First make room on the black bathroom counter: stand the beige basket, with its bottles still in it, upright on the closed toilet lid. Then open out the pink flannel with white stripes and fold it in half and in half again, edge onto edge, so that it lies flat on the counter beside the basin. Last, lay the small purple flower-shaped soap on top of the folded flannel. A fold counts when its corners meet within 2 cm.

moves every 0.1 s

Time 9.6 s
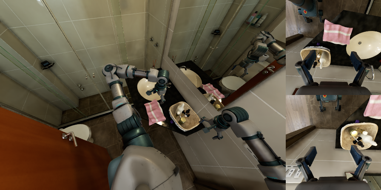C555 R599651292500600500457500590096e612606212 L529653352499600500458500591096e451601365 E565554

R499499498 L499498498
R499501498e499514506 L499501498
R499507498e499538508 L499507499e500507500
R499514499e498551510 L500513499e500510499
R500514499e495549511 L500512499e501511499
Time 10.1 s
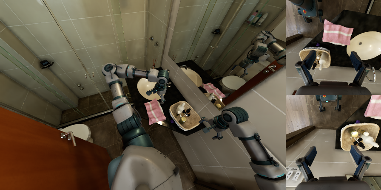C555 R599651292500600501457499590096e612614214 L529653352499600499458500591096e451598365 E565554

R500507498e494538511 L499506498
R499500498e495520508
Re497508504
hold
hold
hold
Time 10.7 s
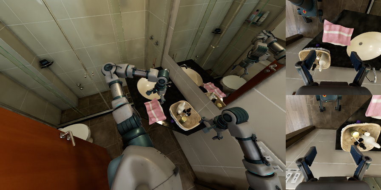C555 R599651292500600501457499590096e611625217 L529653352499600499458500591096e450599364 E565554

B501506499
B503519498
B506534497
B508545496
B509551495
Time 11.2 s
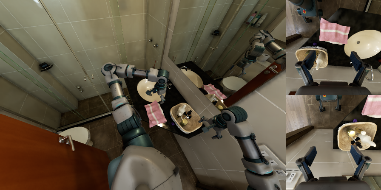C554 R597651296499600502457498590096e608624225 L528652355499600501458499591096e447599371 E565554

B508550495
B507541496
B505526498
hold
hold
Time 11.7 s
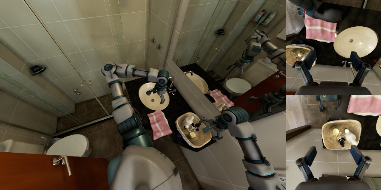C556 R600651289501600499457501590096e614624207 L530654348500600498458502591096e454598356 E565554

hold
hold
hold
L501501508
hold
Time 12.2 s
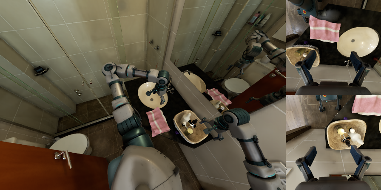C554 R599651293499600501457498590096e610625219 L529652352499600500458499591096e449599368 E565554

hold
L496500502
hold
R501498494 L500497495 B500500500 E498500
E484502
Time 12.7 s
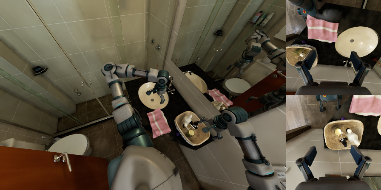C555 R599651292500600500457500590096e611624216 L529653351499600499458500591096e451599364 E565554

R500499497 E457505
R499499499 E424509
E393513
E370516
E358517
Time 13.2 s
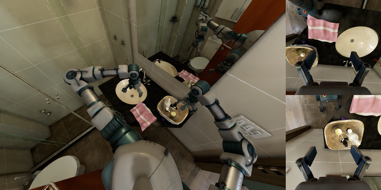C558 R565650329500600500424499565096e607623265 L477652354500600499424500566096e400598333 E540557

E359517
E372515
E396513
E430508
hold
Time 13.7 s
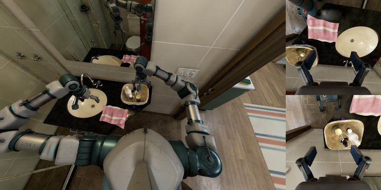C562 R493649349499600500400499505096e565622324 L408651317500600499400500506096e359597253 E503562

hold
hold
hold
hold
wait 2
L502499499
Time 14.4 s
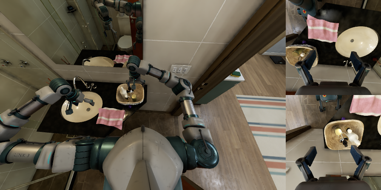C562 R487649349499600500400499500096e561622328 L404651312500600499400500501096e359597246 E500562

L504501503501501499500
L508506508503503496500e498509504
L513512514506506493500e498514505
L519517520509508491500e497521507
L523520524511508490500e497528509
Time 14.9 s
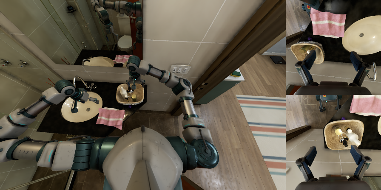C562 R487649349499600500400499500096e561622328 L410658319512599509401511511096e358603249 E500562

L524522526513508488500e497533507
Re497500500 L525523527516508486500e499539501
L523522527518507486500e500543496
L518521525519505486500e502544490
L511520522520502488500e504543483
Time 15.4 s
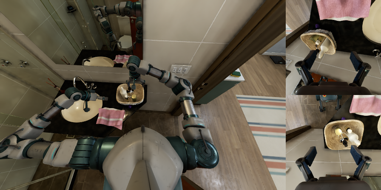C562 R487649349499600500400499500096e560622328 L421671334538586534409529529096e358622249 E500562

L504517519520499490500e505540477
L496515514520498492500e507534473
L490514509519496495500e508528471
L485511504516495498500e509524471
L483508501514495500500e508516474
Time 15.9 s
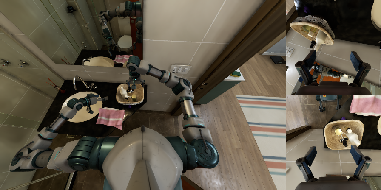C562 R487649349499600500400499500096e561622328 L417679340544566561410528534096e362640234 E500562

L484507499511495501500e506509478
L488505497508496501500e505506484
L493502497505498501500
L497500499502499501500
L500499499
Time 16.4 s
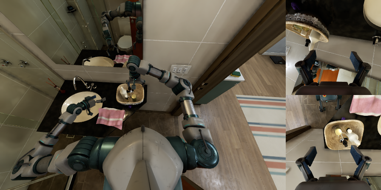C562 R487649349499600500400499500096e561622328 L411682340540559570408523533096e364643226 E500562

hold
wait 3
L502498499
L503497498
hold
L502497498
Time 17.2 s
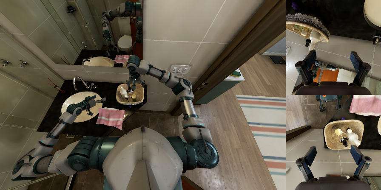C562 R487649349499600500400499500096e560622328 L412681339540559570408523532096e364643226 E500562

hold
hold
R505507502504499501493e508498500 L507500504498498501493
R509517505508499502482e518496500 L514501509496497502482
R513525508512499504500e528497498 L521501513495496503500e495497534
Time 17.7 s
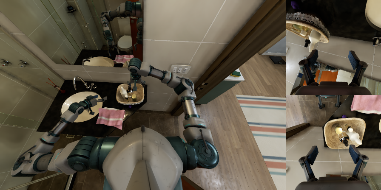C562 R489652351498600506400498499082e565621328 L415682342537562569407523530080e363642231 E500562

R516530510515498505485e530504496 L523503516494495504487e498503538
R517532510515498505500e529513494 L523503516493494504500e504514539
R516533509515498505485 L523503516493494504485e512527539
R515532509516498505500 L524502516493495503500e520536539
R515532509516498504486 L525503517493495503485e525536540
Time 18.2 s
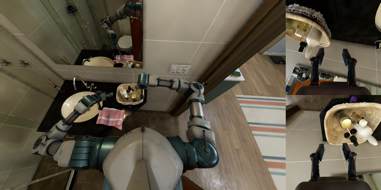C562 R496671356489593534401490494056e582628324 L427685351526573564403519517056e367653252 E500562

R515532509516498504500 L525503517493495504500
R515530508515498505492 L524502516494495504492
R512523506512498504500 L519501512495496503500
R508515503508498502500 L513500508496497502500
R504507501504499501500 L506500503
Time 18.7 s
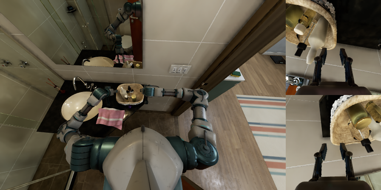C562 R502686361481582555402486487040e591639317 L438687359516581557401514507040e379665269 E500562

R501501499 L502499500
hold
hold
hold
hold
R502498499
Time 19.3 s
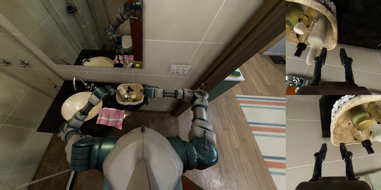C562 R502687361481581556402486487040e592639317 L438687360516581557401514507040e380666270 E500562

R503497499
hold
hold
hold
Le505507500
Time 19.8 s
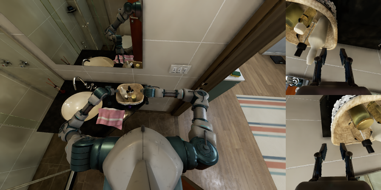C562 R503686361481581556402486487040e592639317 L438687360516581557401514507040e380666270 E500562

Le517521497
Le528531495
L501499498e534533495
Le538532496
Le541530498
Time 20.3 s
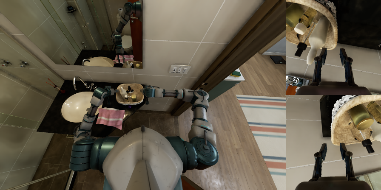C562 R503686361481581556402486487040e593639317 L438687359516581557401515507040e394680267 E500562

L501500499e544527499
Le546524500
Le547520502
L501499498e548517504
Le549513505
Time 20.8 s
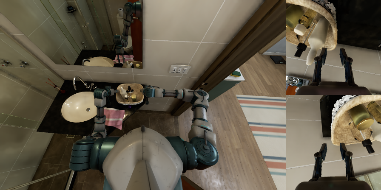C562 R503686361481581556402486487040e592639317 L438687359516581557401515507040e419692267 E500562

Le548508506
L502498499e533503505
Le513501503
hold
hold
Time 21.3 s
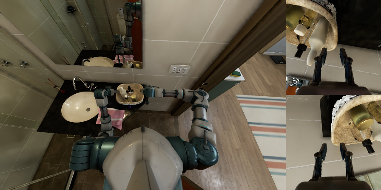C562 R502686361481581556402486487040e592639317 L438687359516581557401514507040e433695268 E500562

hold
Re499509497
Re497529490
R500499498e494543484 L500499499
Re490546480
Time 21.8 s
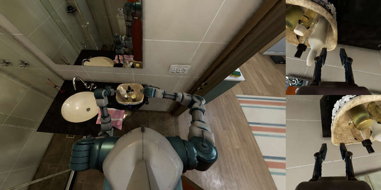C562 R502686361481581555402486487040e591650313 L438687359515581557401514507040e433695268 E500562

Re486544479
Re482543477
R500500498e478542476
Re474539474
Re470536473
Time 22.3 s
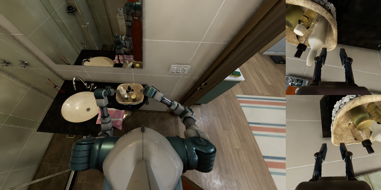C562 R503686361480581555402485487040e581673300 L438687359515581557401514507040e433695268 E500562

Re466533473
R499499499e462530472
Re459525472
R499498498e456521472
Re459515475
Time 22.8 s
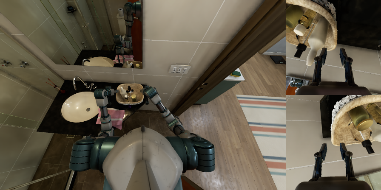C562 R503686361480581555402485487040e560688284 L438687359515581557401514507040e433695268 E500562

Re475507486
hold
hold
hold
R500508503 L501507503
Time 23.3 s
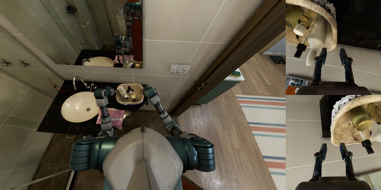C562 R503687361481581556402486487040e554690281 L438687360515581557401514507040e433695268 E500562

R499518508501500500504 L500517507500500500504
R498524510 L500523510
R498526510 L500525511
R500526509500500500500 L500525509
R501524508 L501524506
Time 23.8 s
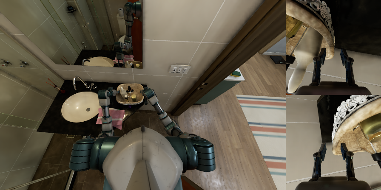C562 R502701367481581556402486487044e555691278 L438701365516581557401514507044e433696265 E500562

R501520505 L501520505
R501516503 L500515504
R501508501 L500508501
R501501500
hold
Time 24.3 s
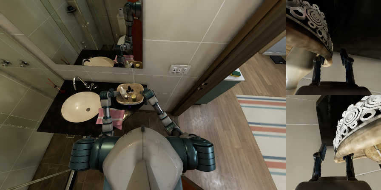C562 R501707369481581556402486487044e556692277 L438707367516581557401514507044e434696264 E500562

hold
R501499499500500500460 L501498499500500500460
R501499499500500500460 L501498499500500500460
R501498499500500500460 L501498499500500500460
R502498499500500500464 L500499499500500500465
L494500500
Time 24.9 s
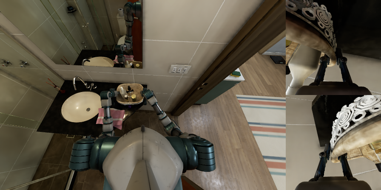C562 R499707369479580556402484486018e555692277 L440707367518580557402516509016e434696264 E500562

L491500500
hold
hold
R508490501 L493490500
R506480500 L497480499
R510472496 L505472496
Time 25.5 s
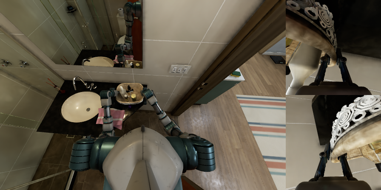C562 R499704368480580556402485486018e554691278 L440704367517581556401515508015e435696265 E500562

R516471490500502499500 L515470491
R527476483 L527474484501501501500
R536483478500502500500 L537481480e520502495
R540486476500502500500 L541486478501501500500e523503492
R540486476 L541487478500502500500e521502492
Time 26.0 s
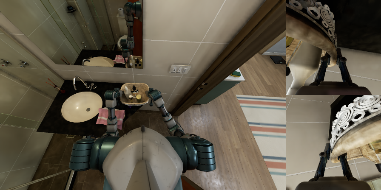C562 R514694360482580557402486488018e564693273 L455693359516581557401514508014e443697264 E500562

R538486476499502500500 L540487478
R536486477 L537488480500502500500
R528488481500502500500 L529490484
R519491487 L520493488
R508494493 L510496493
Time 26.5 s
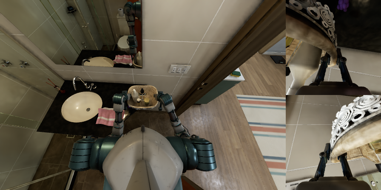C562 R530689350483580557402486490018e573695265 L471689350517581557402514510014e450697260 E500562

R501496497
hold
L499497499
hold
B501500503
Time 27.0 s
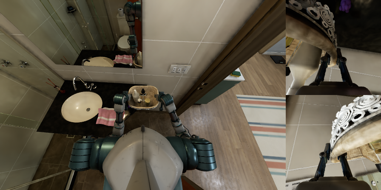C562 R531689349483580557401486490018e574695265 L472689349518581556402514510014e451697260 E500562

B502502508
B504504514
B505506520
B506507525
R496496499 B508509531
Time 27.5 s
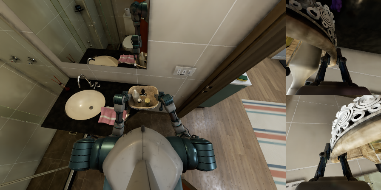C562 R531689349483580557401486490018e573695265 L471689349518581556402514510014e450697260 E500562

B510510536
B511512541
B511513546
B512514551
B514516556
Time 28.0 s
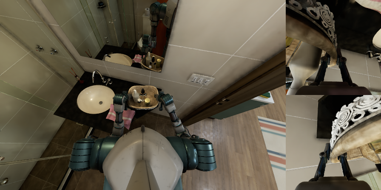C562 R531689349483580557401486490018e573695265 L471689349518581556402514510014e450697260 E500562

B515517560
B516518564
B517520567
B517521570
B518522574
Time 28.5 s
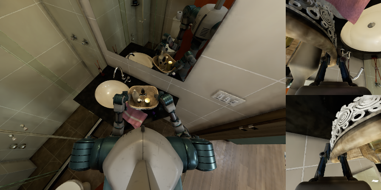C562 R530689349483580557401486490018e573695265 L471689349518581556402514510014e449697259 E500562

B518522576
B519523579
B519523580
B520524582
B520524583
